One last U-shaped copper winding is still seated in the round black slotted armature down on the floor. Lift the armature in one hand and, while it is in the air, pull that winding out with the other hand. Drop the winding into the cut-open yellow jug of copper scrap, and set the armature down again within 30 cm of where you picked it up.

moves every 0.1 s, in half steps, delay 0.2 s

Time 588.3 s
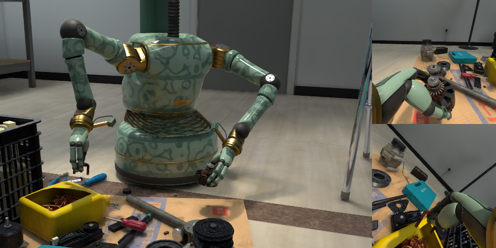C513 R424594510502597478488478403000t511536603i517541605m504541604e416504548 L512612546433572482478504597068t512501605i517420605m503420605e568546603

R450540510507514506500 L453526515496496493500
R465528507505510503500 L466518510497496495500
R476516504503508503500 L478512507499498496500
R487506501 L489504503
hold
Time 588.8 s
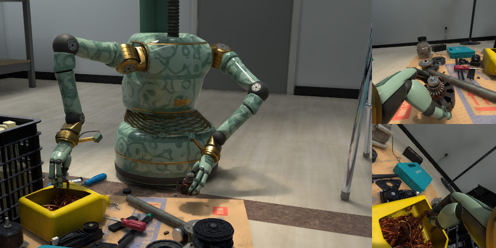C513 R412605512497599483477483404000t511536603i517541605m504541604e411513549 L501619549439576478475508596068t512501605i517420605m503420605e559552598

hold
hold
hold
hold
hold
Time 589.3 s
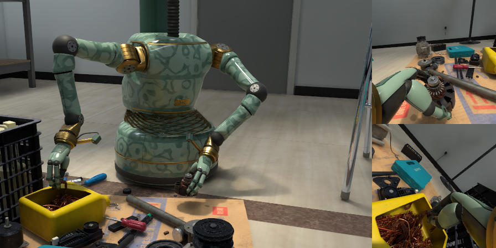C513 R411605512496599483476483404000t511536603i517541605m504541604e411513549 L500619549439576478475508596068t512501605i517420605m503420605e558552597

R502496501
hold
R499498502
hold
Rt503515494 L502498501
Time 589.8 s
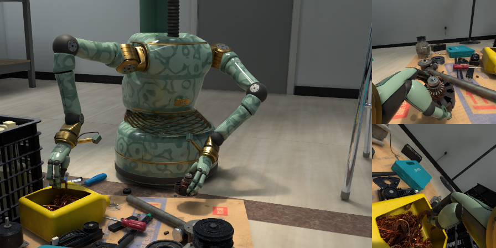C513 R411605512496599483476483404000t511536603i517541605m504541604e411513549 L500619549439576478475508596068t512501605i517420605m503420605e558552597

Rt502506497i500499498m500504500 L500502500
Rt501489501i501517502m499515502 L500508500501500498500
Rt501476501i501521501m499525501 L500510500501500496500
Rt501476501i501522500m499520501 L502512501502500494500
Ri500514499m500513500 L502516501502500494500
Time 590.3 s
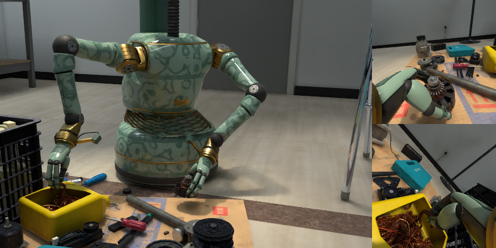C513 R411605512496599483476483404014t512527604i517554606m504555605e411513549 L500621549440577479475508597068t512501605i517420605m503420605e557553597

Rt500493500 L500518500503500495500
L500518500504500493500
L501518498502500492500
L501516498502500494500
L500514500501500496500
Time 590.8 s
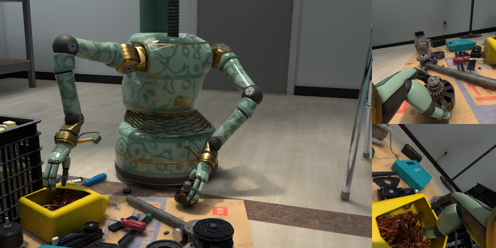C513 R411605512496599483476483404044t513511605i517568605m504567605e411513549 L500627549445581481476507597068t512501605i517420605m503420605e553555596

L499512502
L502510501
L502508501
L500506500
L500502500
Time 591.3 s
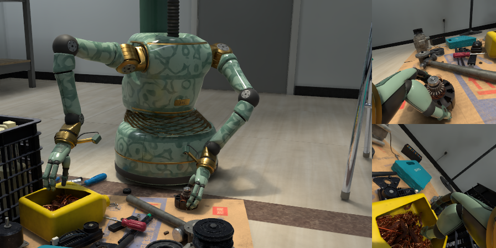C513 R411605512496599483476483404044t513511605i517568605m504567605e411513549 L500631549447582481476506597068t512501605i517420605m503420605e551558597

L502502499
hold
L500500500
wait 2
L500498500
Lt502461495
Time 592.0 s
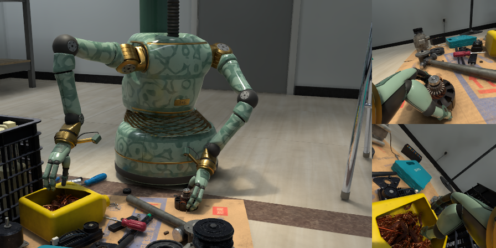C513 R411605512496599483476483404044t513511605i517568605m504567605e411513549 L500632548447583481476507597068t513501605i517420605m503420605e551558597

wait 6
R501482504 L500500500t501472499i500519501m500510500
R502462507 Lt500492501i500506501m500503500
R504442509 Lt500501500i500499500m500499500
R503432513 Lt500502500i500498500m500498500
R502430515 Lt500502500i500497500m500496500
R502432515 Lt500503500i500496500m500495500
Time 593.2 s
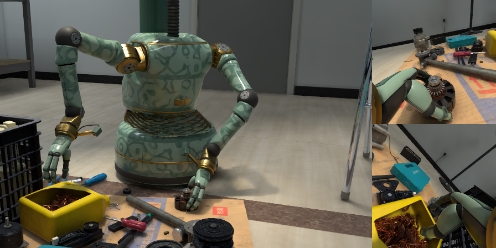C513 R412596514496599483477483404044t513511605i517568605m504568605e416501549 L500632548447582481476507597072t513504604i518418605m503419605e551558597

R503444513 Lt500506499i500494499m500493500
R502458509e530466510 L502498501
R501478504e523482500 L505490503
Re509496498 L509478504
L517462506m501499500
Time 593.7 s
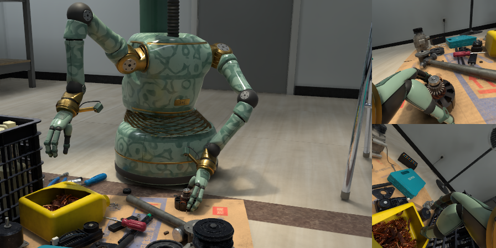C513 R412581517496599483476483404044t513511605i517568605m504568605e423489554 L501631549447582481476507597081t513510603i518411604m503411605e552557597

L523446508
L525428508
L523416508
L519416507
L517424506
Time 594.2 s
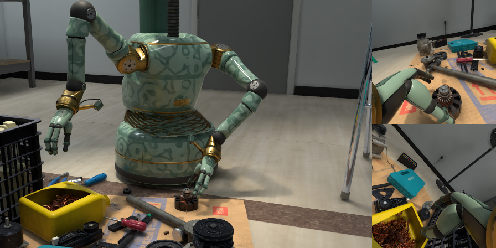C513 R413581517496599483476483404044t513511605i517568605m504568605e423489554 L506617551447583481476507597081t513511603i518411604m504410605e562544595

L513440505
L509456504
L506476502
L502492501500500500500
hold
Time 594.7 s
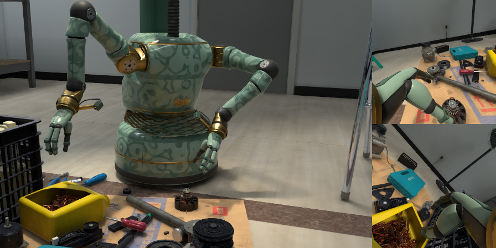C513 R413581517496599483476483404044t513511605i517568605m504568605e423489554 L510601552447583481476507597081t513511603i518411604m504410605e567531596

hold
hold
hold
hold
hold
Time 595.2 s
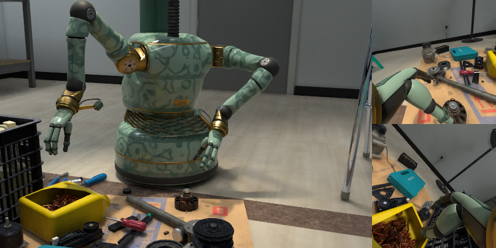C513 R413581517496599483476483404044t513511605i517568605m504568605e423489554 L510600552447583481476506597081t513511603i518411604m504410605e567530595

hold
hold
hold
hold
hold
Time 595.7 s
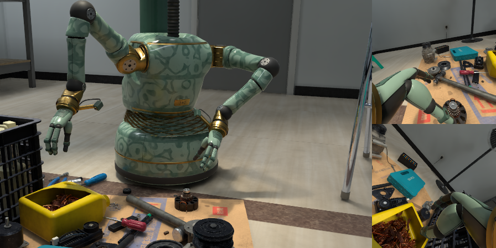C513 R413581517496599483476483404044t513511605i517568605m504568605e423489554 L510600552447583481476506597081t513511603i518411604m504410605e567531595

done
